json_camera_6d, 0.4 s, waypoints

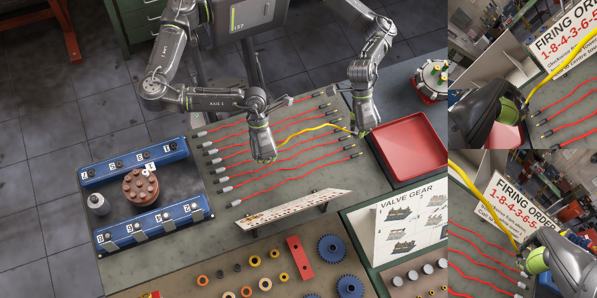R 133 25 1387, -2 40 92, 33 87 -37, 1, tips 14 35 123, 19 58 126, 6 45 63, -10 42 56, -22 41 51. L 427 -55 1417, 1 41 91, -33 -86 39, 1, tips 15 -37 123, 17 -60 125, 7 -45 63, -10 -43 56, -22 -42 51. Base. Camera 1458, 0 -40 -92
{"right": {"position": [0.133, 0.025, 1.387], "rotation": [0.945, -0.292, 0.147, 0.327, 0.871, -0.368], "gripper": 0.001, "thumb": [0.014, 0.035, 0.123], "index": [0.019, 0.058, 0.126], "middle": [0.006, 0.045, 0.063], "ring": [-0.010, 0.042, 0.056], "little": [-0.022, 0.041, 0.051]}, "left": {"position": [0.427, -0.055, 1.417], "rotation": [-0.943, 0.309, -0.127, -0.334, -0.858, 0.390], "gripper": 0.001, "thumb": [0.015, -0.037, 0.123], "index": [0.017, -0.060, 0.125], "middle": [0.007, -0.045, 0.063], "ring": [-0.010, -0.043, 0.056], "little": [-0.022, -0.042, 0.051]}, "base": [0.000, 0.000, 0.000]}

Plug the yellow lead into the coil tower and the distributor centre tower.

{"right": {"position": [0.134, -0.030, 1.350], "rotation": [0.900, -0.413, -0.139, 0.343, 0.867, -0.361], "gripper": 0.000, "thumb": [0.020, 0.049, 0.119], "index": [0.019, 0.042, 0.120], "middle": [0.006, 0.046, 0.062], "ring": [-0.010, 0.043, 0.056], "little": [-0.021, 0.041, 0.051]}, "left": {"position": [0.385, -0.101, 1.379], "rotation": [-0.895, 0.179, -0.408, -0.345, -0.857, 0.382], "gripper": 0.001, "thumb": [0.017, -0.047, 0.119], "index": [0.018, -0.049, 0.121], "middle": [0.007, -0.045, 0.063], "ring": [-0.010, -0.043, 0.055], "little": [-0.021, -0.042, 0.051]}, "base": [0.000, 0.000, 0.000]}
